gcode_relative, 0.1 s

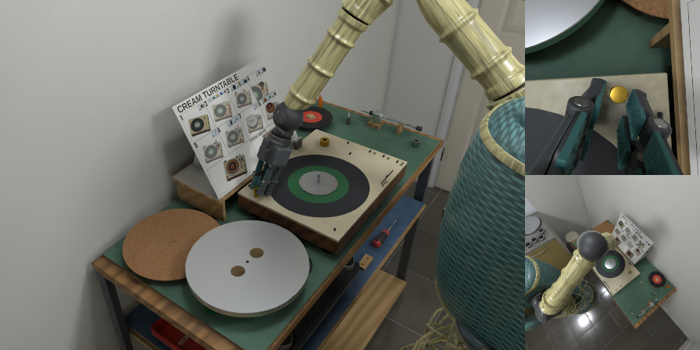R 722 27 125, 13 38 -92, 94 -34 0, 24. Base. Camera 19 947 1042, 48 -64 -60, -80 -60 -1

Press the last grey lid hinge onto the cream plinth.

G91 G1 X-0.1 Y-0.6 Z13.3
